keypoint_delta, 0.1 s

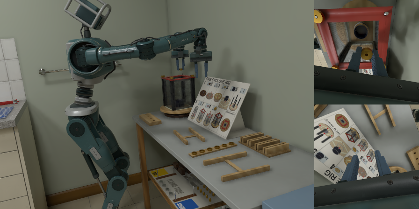R 219 186 1389, 0 100 0, -100 0 4, 36. L 146 186 1807, 0 100 0, 100 0 9, 23. Base. Camera 1251, -2 23 97, 100 8 0

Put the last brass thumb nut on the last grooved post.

R500500500 L515499530477500504525500496 B500500500
